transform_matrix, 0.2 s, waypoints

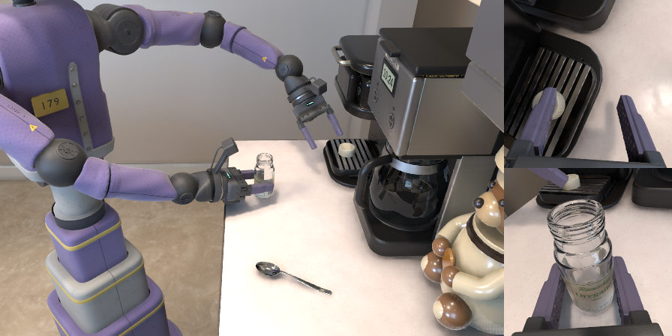R 363 269 957, 37 91 -18, 93 -37 0, 41. L 398 440 1007, 71 -7 -70, -41 -85 -33, 56. Camera 861 -275 1491, -58 59 -56, 72 70 0
right matrix: 0.064 0.928 0.367 0.363 0.171 -0.373 0.912 0.269 0.983 0.004 -0.182 0.957; gripper: 0.041
left matrix: 0.577 -0.411 0.706 0.398 -0.521 -0.851 -0.070 0.440 0.629 -0.327 -0.705 1.007; gripper: 0.056

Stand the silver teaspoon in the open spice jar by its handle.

right matrix: 0.064 0.928 0.367 0.363 0.170 -0.372 0.912 0.269 0.983 0.004 -0.182 0.957; gripper: 0.031
left matrix: 0.335 -0.698 0.633 0.418 -0.861 -0.500 -0.096 0.390 0.384 -0.513 -0.768 1.027
